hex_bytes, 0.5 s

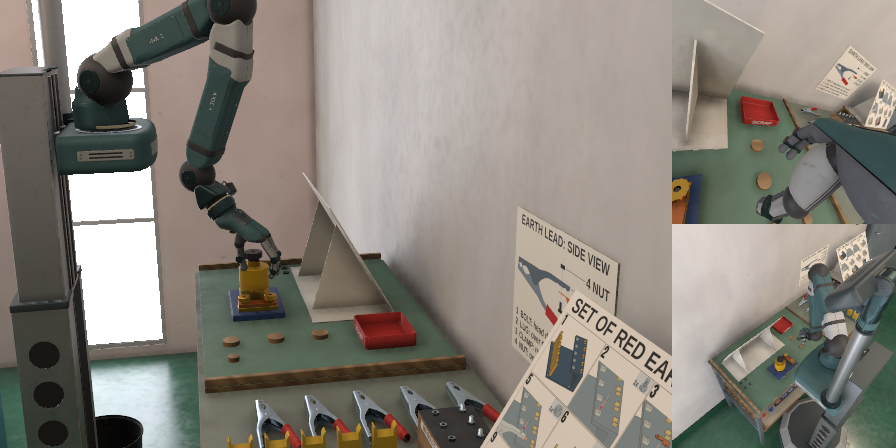R -173 523 1648, 9 99 15, 84 0 -54, 64, tips 15 7 124, 24 86 125, 7 86 125. Base. Camera 685, 0 25 97, 100 1 0

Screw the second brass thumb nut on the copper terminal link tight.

6ED9EE6D67F17A287255F800800800800800800800800800800800800
